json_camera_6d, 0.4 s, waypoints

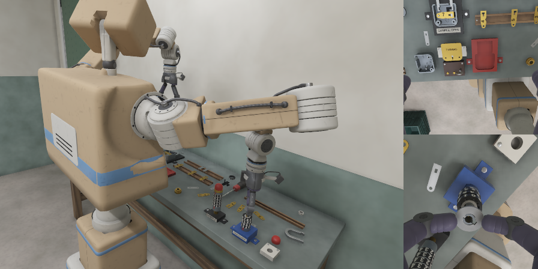R 152 243 785, -8 95 32, -17 30 -94, 23, tips 0 -21 130, 0 18 130. L -156 -142 1149, -8 95 32, 71 27 -65, 126, tips 0 75 146, 0 -74 147. Base. Camera 569, 7 -95 -32
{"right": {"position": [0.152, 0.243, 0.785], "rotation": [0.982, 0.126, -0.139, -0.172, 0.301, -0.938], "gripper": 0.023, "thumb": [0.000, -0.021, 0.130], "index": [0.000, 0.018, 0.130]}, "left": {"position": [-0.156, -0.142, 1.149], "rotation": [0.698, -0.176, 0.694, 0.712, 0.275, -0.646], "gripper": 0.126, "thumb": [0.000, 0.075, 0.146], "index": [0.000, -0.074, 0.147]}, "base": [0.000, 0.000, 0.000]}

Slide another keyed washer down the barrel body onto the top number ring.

{"right": {"position": [0.150, 0.243, 0.787], "rotation": [0.981, 0.128, -0.147, -0.180, 0.301, -0.937], "gripper": 0.008, "thumb": [0.000, -0.018, 0.128], "index": [0.000, 0.014, 0.128]}, "left": {"position": [-0.156, -0.142, 1.149], "rotation": [0.698, -0.176, 0.694, 0.712, 0.274, -0.646], "gripper": 0.126, "thumb": [0.000, 0.075, 0.146], "index": [0.000, -0.074, 0.147]}, "base": [0.000, 0.000, 0.000]}
